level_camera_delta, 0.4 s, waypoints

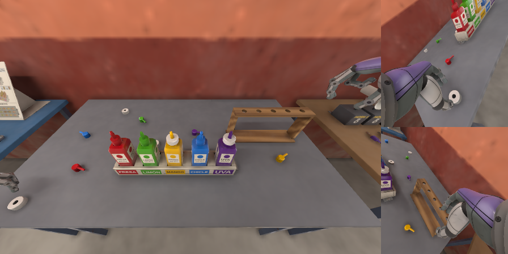R 442 200 312, 0 100 0, -49 0 87, 46, tips 15 16 124, 24 77 125, 6 77 125, -10 40 66. L -576 417 120, 0 100 0, -50 0 -86, 46, tips 15 -16 124, 23 -77 125, 6 -77 125, -10 -40 66. Base. Head 0 45. Camera 487, 0 71 71, 100 0 0

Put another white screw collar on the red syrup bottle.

R500500500500500500499t500500500i500500500r500500500 L502540500500499500501t500499500i500501500m500500500r500500500 B500500500
